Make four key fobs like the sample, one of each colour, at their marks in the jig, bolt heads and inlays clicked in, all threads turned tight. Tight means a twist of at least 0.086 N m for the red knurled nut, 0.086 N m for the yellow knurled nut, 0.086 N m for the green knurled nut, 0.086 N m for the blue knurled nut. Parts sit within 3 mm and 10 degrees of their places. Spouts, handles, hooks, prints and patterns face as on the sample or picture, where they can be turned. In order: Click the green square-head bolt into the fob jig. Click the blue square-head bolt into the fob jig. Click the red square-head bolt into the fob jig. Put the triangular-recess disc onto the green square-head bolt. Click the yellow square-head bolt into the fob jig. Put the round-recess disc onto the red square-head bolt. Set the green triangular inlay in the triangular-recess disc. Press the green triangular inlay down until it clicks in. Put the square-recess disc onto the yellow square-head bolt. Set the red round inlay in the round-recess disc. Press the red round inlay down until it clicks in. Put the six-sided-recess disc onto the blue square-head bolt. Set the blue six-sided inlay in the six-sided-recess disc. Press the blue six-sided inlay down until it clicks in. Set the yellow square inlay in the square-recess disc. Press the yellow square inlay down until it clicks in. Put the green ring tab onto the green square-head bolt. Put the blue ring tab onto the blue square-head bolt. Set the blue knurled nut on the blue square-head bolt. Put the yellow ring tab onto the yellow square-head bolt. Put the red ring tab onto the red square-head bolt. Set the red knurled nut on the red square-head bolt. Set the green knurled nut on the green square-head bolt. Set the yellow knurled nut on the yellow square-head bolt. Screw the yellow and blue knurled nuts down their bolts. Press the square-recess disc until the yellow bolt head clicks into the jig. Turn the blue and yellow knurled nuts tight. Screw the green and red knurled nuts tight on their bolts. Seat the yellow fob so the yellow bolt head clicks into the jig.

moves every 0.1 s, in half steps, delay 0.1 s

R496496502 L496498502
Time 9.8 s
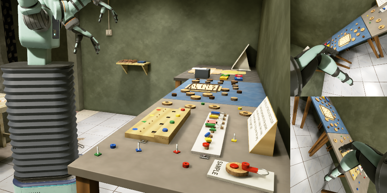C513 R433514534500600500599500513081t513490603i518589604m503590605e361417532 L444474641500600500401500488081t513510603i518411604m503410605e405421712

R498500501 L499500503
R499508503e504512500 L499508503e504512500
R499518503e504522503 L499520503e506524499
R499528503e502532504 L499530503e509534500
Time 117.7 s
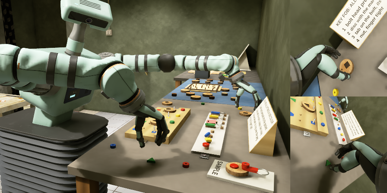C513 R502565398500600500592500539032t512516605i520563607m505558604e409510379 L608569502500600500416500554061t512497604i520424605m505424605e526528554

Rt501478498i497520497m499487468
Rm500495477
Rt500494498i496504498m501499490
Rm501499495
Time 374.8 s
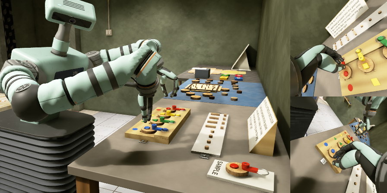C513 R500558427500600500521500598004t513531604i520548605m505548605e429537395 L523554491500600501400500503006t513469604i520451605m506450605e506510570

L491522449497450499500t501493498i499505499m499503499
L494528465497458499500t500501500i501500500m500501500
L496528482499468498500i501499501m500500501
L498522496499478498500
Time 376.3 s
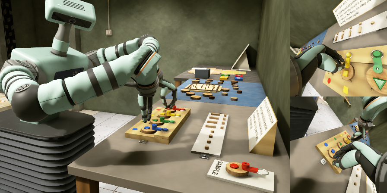C513 R500558428500600500520500598004t513531604i520548605m505548605e429537395 L522563480500600500408500461004t513469604i520452605m505452605e501505545

R502498508500494500500
R505500515500486500500
R509500522500480500500 L499498503
R510502526499476498500
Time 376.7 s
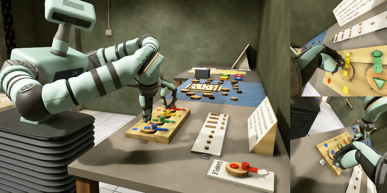C513 R501558429500600500513500599004t513531604i520548605m505548605e431537396 L522563480500600500408500461004t513469604i520452605m505452605e501505545

R509502529499470498500
R511502532500468500500
R513506531500468500500
R513506531500468500500
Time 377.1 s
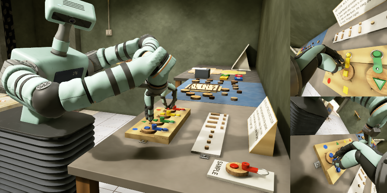C513 R503560435500600500491500600004t513531604i520548605m505548605e439537402 L522563480500600500408500461004t513469604i520452605m505452605e501505545

R509506529498470501500
R507506523497476499500
R503506516499482498500
R502506508500488500500
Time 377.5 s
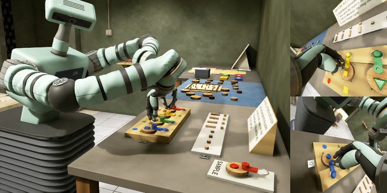C513 R506562441500600500469500595004t513531604i520548605m505548605e446536409 L522563480500600500408500461004t513469604i520452605m505452605e501505545

R500502504500492500500
hold
hold
hold
R498500501 L498500501
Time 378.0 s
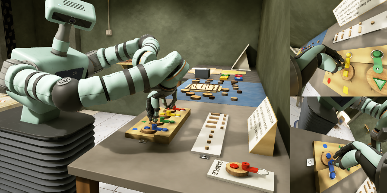C513 R506563441500600500465500594004t513531604i520548605m505548605e447536411 L522563480500600500408500461004t513469604i520452605m505452605e501505545

R498506501 L497506499
R498512501 L497512499
R498514501500506500500 L498514501499506498500
R496508502500534500500 L499508503500532500500
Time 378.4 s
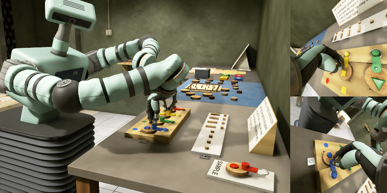C513 R507565441500600500466500594004t513531604i520548605m505548605e447537411 L522565480500600500408500462004t513469604i520452605m505453605e502506544

R496502500500564500500 L496504502501560502500
R497502499500588500500m500501501 L496504502500584500500m500498501
R499502498500604500500 L498502501498600501500
R499502498500610500500 L499502503498606501500m500496502
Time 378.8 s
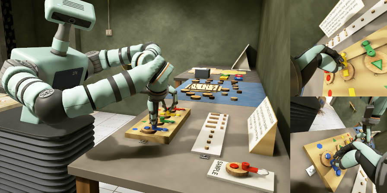C513 R506566441500600499528501596004t513531604i520548605m505547604e435543400 L522566480500600500402500520003t513469604i520452605m505455604e507517559

R497502499500610500500m500501502 L499502503500606500500i500501500
R497502499502610499500e455492471 L501502502500606500500m501495503
R497502499502610499500 L501502502498608501500m501494503
R496504500502610499500 L501502502498606501500m501494504e499554525
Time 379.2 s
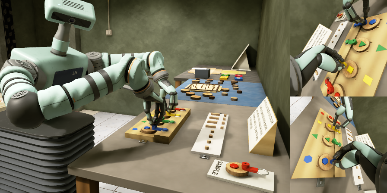C513 R506565441500600499590500544004t513531604i520548605m505548605e425540393 L522566480500600501447499585003t513469604i520452605m505455604e508529574

R496504502500610500500m501500501 L503502501500606500500m501493504
R498504501501610502500 L502502499500606500500
R498504501502612499500 L502502499498606501500m501492504
R499502503500612500500 L500502500499606503500m500491504
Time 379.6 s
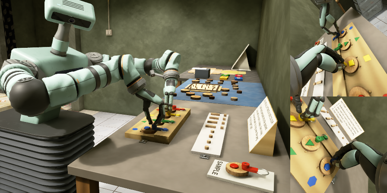C513 R506566441500600500593500463004t513531604i520548605m506546605e432531396 L522566480501600501523499597003t513469604i520453605m505455604e509537570

R499502503500608500500m500503502 L500502500499606503500
R498502501500596500500 L499502498498594501500m500491504
R498500501500580500500 L498500496499576498500m501490504
R497492499497548499500i499499500m500504503 L498494496502546499500m501490505
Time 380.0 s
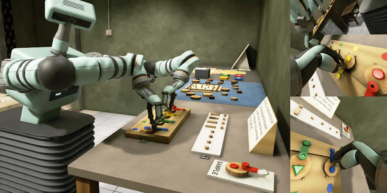C513 R506566442500600501552500414004t513531604i520548605m506546604e442521405 L523566481500600500576500565003t513469604i520453605m505454604e508537557

R497486499497512499500m500505503 L496486497502512499500
R497486499500470500500 L495488498500472500500m500492503
R496492502500436500500m500500499e470564457 L495492503500440500500m500500499
R496496502500412500500m500498498 L495496504500416500500m500506497
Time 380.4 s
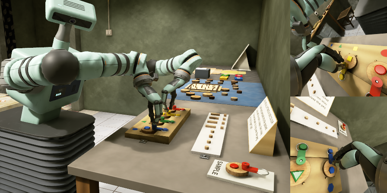C513 R506564441500600500555500416005t513531604i519548605m506550607e443517407 L523564480500600500574500568008t513469604i520453605m506445609e508535554

R496498500500398500500i501500500 L496496502499400498500m500507497
R496498497500392500500 L498496501499396498500
R496498497502390499500 L498498501498396501500
R499498498502390499500 L496498502498396501500
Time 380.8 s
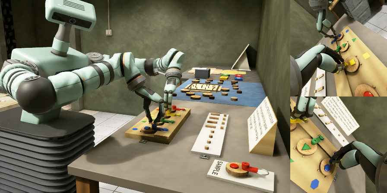C513 R506564442499600500598501478004t513531604i520547605m506548605e432533396 L522564480501600501508499600005t513469604i520453605m506452605e509535571

R501498497502390499500 L496498502500396500500
R500498500502390499500 L497496499500394500500
R500498500502390499500 L499496498498394501500
R500498500499390498500 L500496500499394498500
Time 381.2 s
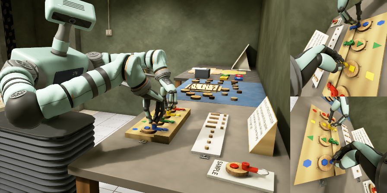C513 R506564441499600500582501557004t513531604i520547605m506548605e426541393 L522564480500600501435499576004t513469604i520453605m506452605e508526574

R501498502499390498500 L498498501499394498500
R499496503500390500500 L497496499500394500500
R499496503500392500500 L498496501500396500500
R499496503499404498500 L498496501502406499500
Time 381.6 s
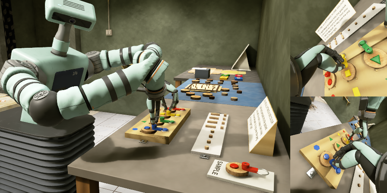C513 R506564441500600500513500599004t513531604i520547605m506548605e437542401 L522564480499600499400499506004t513469604i520453605m506452605e507514559

R497498504497422499500 L498496501502424499500
R497504504497454499500 L498502501502456499500
R499510503498490501500 L496510502500490500500
R496508502498532501500 L496508502500528500500
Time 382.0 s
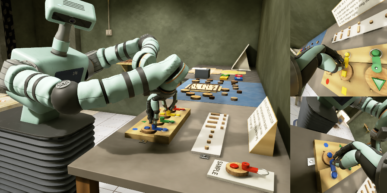C513 R506565441501600501466500594004t513531604i520547605m506548605e447537410 L522565480500600500408500462004t513469604i520453605m506452605e501505544

R496502502498564501500 L496504502501560502500
R497502499500590500500e448542456 L498504501501586502500
R499502498500606500500 L499504503501600502500
R499502498500610500500 L499502503498606501500
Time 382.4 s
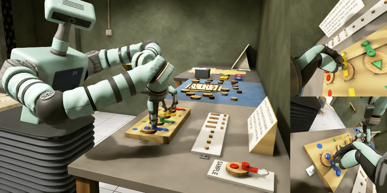C513 R506566441500600500528500596004t513531604i520547605m505548605e436544401 L522566480500600501402500520003t513469604i520452605m505454604e507516559

R497502499500610500500m500500501 L499502503498608501500m500497502
R497502499500612500500 L501502502500608500500m500496503
R496504500502612499500 L501502502500606500500m500495503
R496504500502610499500m500499501e491478491 L501502502498606501500
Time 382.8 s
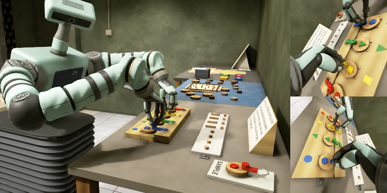C513 R506566441499600499585501553005t513531604i520547605m505549605e427543395 L522566480500600501438499579003t513469604i520452605m505456604e508525571

R496504502502610499500 L503502501498608501500i499500500m500493504
R497504504502612499500 L503502501498608501500
R497504504502612499500m500499501 L502502499498606501500m501492504
R497504504500610500500 L502502499498606501500m501491504
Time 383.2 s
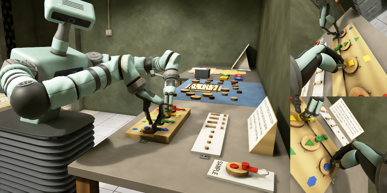C513 R506566441500600500596500473004t513531604i521548606m505547605e429536395 L522566481500600501513499599003t513469604i519453605m505456604e508533573

R499502503500608500500 L502502499498606501500
R499502503499598498500m500502501 L501502497498594501500i501500500m501490504
R499500503499580498500i499499499 L499500498500576500500m501490504
R498492501500546500500m500503502 L497494499500546500500m501490504
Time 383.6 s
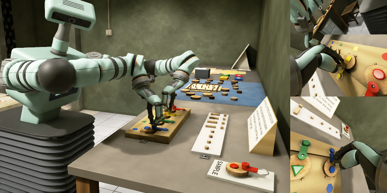C513 R506566442500600500551500414003t513531604i520548605m505545604e442522405 L522566480500600500576500565003t513469604i520453605m505454604e508536558

R498486501500512500500m500504502 L497488499500512500500m500490504
R496486502501472497500 L496488500499472498500
R495490503501436497500m500500499 L496492502499440498500m500502499
R496496500500412500500i500501501 L496496502500416500500m500507497
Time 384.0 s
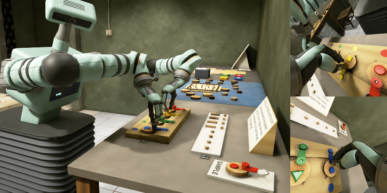C513 R506564442500600500554500416005t513531604i520547605m505549606e444518407 L522564480500600500574500568008t513469604i520453605m506444608e508534555

R497498499500398500500e446590448 L496496502500400500500
R497498499500392500500 L499498503500396500500m500504498
R496498497500390500500 L498498501497396499500
R499498498502390499500 L496496502497396499500m500501500
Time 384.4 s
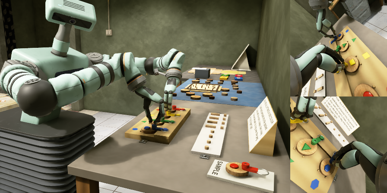C513 R506564442499600500598501478005t513531604i520548606m505548605e432534396 L522565480500600501508499600005t513469604i520453605m506451605e509534571

R499498498502390499500 L496496502498396501500
R499498498502390499500 L498498501500394500500
R500498500502390499500 L499498498500394500500
R500498500499390498500e543524533 L499496498500394500500
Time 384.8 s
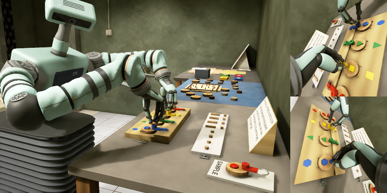C513 R506564441499600500582501557004t513531604i520548606m505548605e426543394 L522564480500600501435499576004t513469604i520453605m506452605e508524574

R501498502499390498500 L498496501500394500500
R499498503500390500500 L498496501499394498500
R499498503500392500500 L498496501501396497500
R499496503500404500500 L498496501502406499500
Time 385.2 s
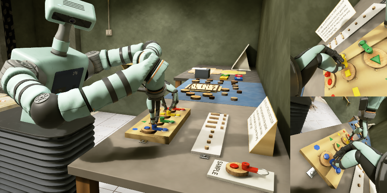C513 R506564441500600500512500599004t513531604i520548606m505548605e437544402 L522564480500600499400500506004t513469604i520453605m506452605e506512559

R497496504499422498500 L498496501502424499500
R497496504497456499500 L498494501500456500500
R499496503497486499500 L498494501500484500500
hold
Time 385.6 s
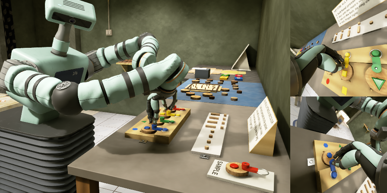C513 R506564441500600501466500594004t513531604i520548606m505548605e447538411 L522564480500600500408500461004t513469604i520453605m506452605e501503544

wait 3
L496498502
L496500502
hold
hold
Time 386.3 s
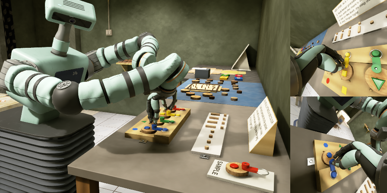C513 R507564441501600500466500594004t513531604i520548606m505548605e447538411 L522564480500600500408500461004t513469604i520453605m506452605e500503544

hold
R496504502 L498504501
R496512502500504500500 L498512501500506500500
R497510504500532500500 L499510503500532500500
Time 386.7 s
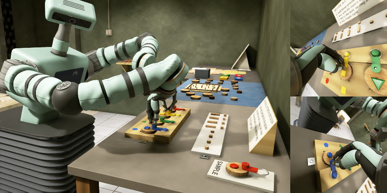C513 R506566441501600500467500594004t513531604i520548606m505548605e447539410 L522566480500600500407500463004t513469604i520453605m506453605e501504544

R497502504500564500500 L497504504500560500500
R498502501501588502500 L496504502501584502500
R499502498501604502500 L499504503501600502500
R499502498500610500500m501501502e438526454 L499502503498606501500m500496503
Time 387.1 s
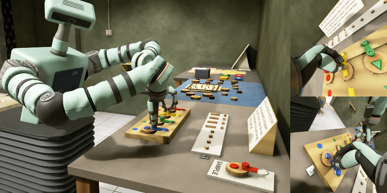C513 R506566441500600500518500598004t513531604i520548606m505547604e440544404 L522566480500600501401500511003t513469604i520452605m505455603e505510554

R497502499500610500500 L499502503498606501500i499500500
R496502502502610499500 L501502502500606500500m500494503
R496502500502610499500m500501501e471484481 L501502502500606500500m500493504
R496504502502610499500 L501502502498606501500m501492504
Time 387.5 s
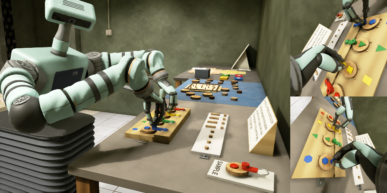C513 R506566441500600499585500553004t513531604i520548606m506548605e427545395 L521566480500600501438499579003t513469604i520452605m505456603e508523571

R499504503502610499500 L503502501498606501500m501491504
R498504501501610502500 L504502500498606501500m501491504
R498502501501610502500 L503502501498606501500m501490505
R499502503500612500500m500502502 L502502499498608501500i501500500m501490505
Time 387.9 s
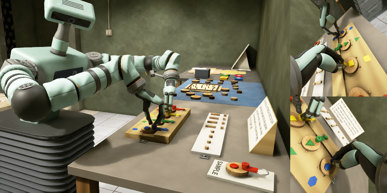C513 R506566441499600500596501473004t513531604i520549606m506547605e429537395 L522566480500600501513499599003t513469604i519452605m505455604e508531573

R500502500499610498500i500499499 L501502497500606500500
R500502500499596498500m500503502 L499504498500594500500m501489504
R497500499500578500500i500499499 L498502496500576500500
R497492499500546500500i500499500e526448536 L498494496500544500500
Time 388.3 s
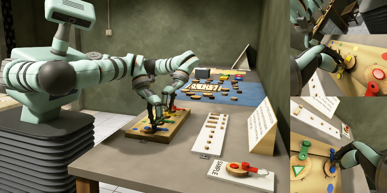C513 R506566442501600500552500414004t513531604i520548605m505546604e442523405 L522566481500600500576500565004t513469604i520452605m505454604e508534558

R497486499500512500500m500505502e506470513 L496488497502512499500m500489505
R496486500500470500500m500504502 L496488500502472499500
R495490503500436500500m500500499 L495492503502438499500m499505498
R495496503500412500500m500498499e458586449 L495496504500416500500m500508497
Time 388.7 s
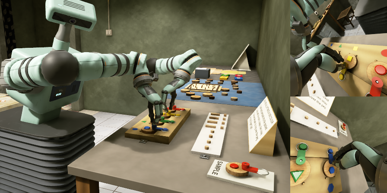C513 R506564442500600500561500421005t513531604i520547605m505550607e441520405 L522565480500600501568499573009t513469604i520452605m505444609e508534559

R497498499500398500500 L499496503499402498500m500508497
R498498496500392500500 L498498501499396498500
R497498499499390498500 L496498502498396501500m500502499
R497498499501390497500 L496496502498396501500
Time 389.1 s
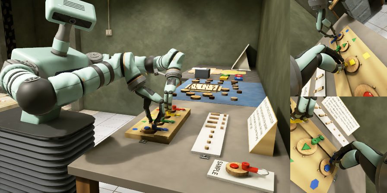C513 R506564441499600500598501478004t513531604i520547605m505548606e432533396 L522565480501600501508499600005t513469604i520452605m505452606e509532571

R499498498502390499500e477548493 L498496501497396499500
R500498500503390501500 L497498499497394499500
R500500500500392500500 L497498499500394500500
R500500500500390500500 L499498498500394500500
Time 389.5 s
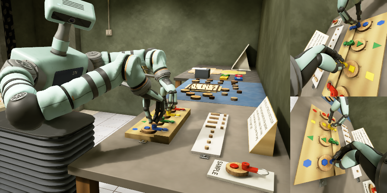C513 R506564441499600500582501557004t513531604i520547605m505548606e426542394 L522565480500600500435500576005t513469604i520452605m506452605e508522574

R500498500500390500500 L500496500500394500500
R501496502500390500500 L500496500500394500500
R499496503500392500500 L498494501502396499500
R497496504499404498500 L498494501502406499500
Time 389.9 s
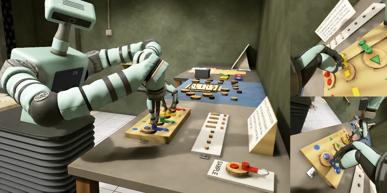C513 R506564441499600500512500599004t513531604i520547605m505548606e437543401 L522565480499600499400499506005t513469604i520452605m506452605e506511558

R497498504499422498500 L498496501501424497500
R499504503498456501500 L496504502502456499500
R499510503498492501500 L496510502500490500500
R497508504497530499500 L499508503500528500500
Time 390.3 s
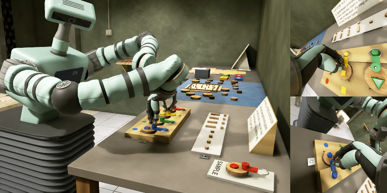C513 R506566441500600501467499595004t513531604i520547605m505548605e447538411 L522566480500600500407500462004t513469604i520452605m505453605e500503544

R496502502498564501500 L496504502501562502500
R497502499500590500500e447542455 L498504501501586502500
R499502498500604500500 L498504501500600500500m500498502
R499502498500610500500 L499504503500606500500m500496502
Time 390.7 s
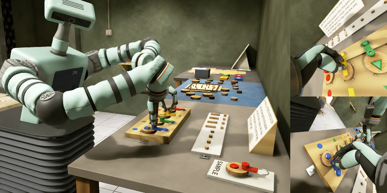C513 R506566441500600500518500598004t513531604i520547605m505548605e440543404 L522566480500600500401500510003t513469604i520452606m505455603e505509554

R497502499500612500500 L501502502498606501500i499501500m500495503
R497502499502612499500e453496467 L501502502498608501500m500493503
R497502499502612499500 L502502504500608500500m501492504
R498502501502610499500 L504502503500606500500i500501499
